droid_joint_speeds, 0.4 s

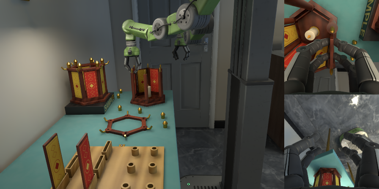R joints 80 -12 68 56 123 144 -112, 153 -616 191, 0 0 -100, -90 43 0, 51, tips 18 -33 147, 18 33 147, -18 32 146, -18 -32 146. L joints -49 40 24 34 137 123 5, 466 -240 185, 0 1 -100, 100 -2 0, 1, tips 18 8 146, 18 -9 146, -18 -8 146, -18 9 146. Torso joints 820. Base. Camera 264 1043 455, 12 -94 -31, -99 -10 -6

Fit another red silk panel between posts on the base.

[0.00, 0.00, 0.00, 0.00, 0.00, 0.00, 0.00, 0.60, 0.000, 0.000, 0.000, 0.000, 0.000, 0.000, 0.000, 0.000, 0.000, 0.000, 0.000, 0.000, 0.00, 0.06, -0.16, -0.02, 0.10, -0.18, 0.10, 1.00, 0.000, 0.000, 0.000, 0.000, 0.000, 0.000, 0.000, 0.000, 0.000, 0.000, 0.000, 0.000, 0.000, 0.000, 0.000, 0.000]
